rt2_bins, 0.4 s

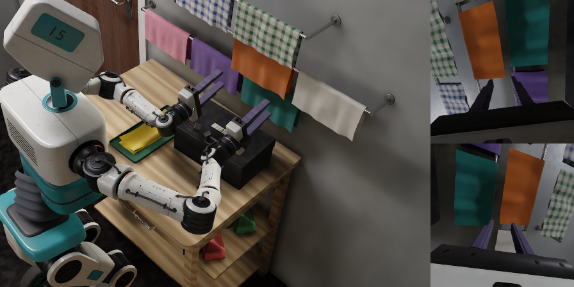R 633 -316 292, 96 10 26, -26 -2 97, 50. L 611 -106 293, 97 10 24, 24 2 -97, 51. Base. Camera -470 -1209 1480, 50 51 -70, 75 -65 7

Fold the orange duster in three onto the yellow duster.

0 136 127 128 133 82 127 156 137 127 127 133 79 130 154 128 128 128
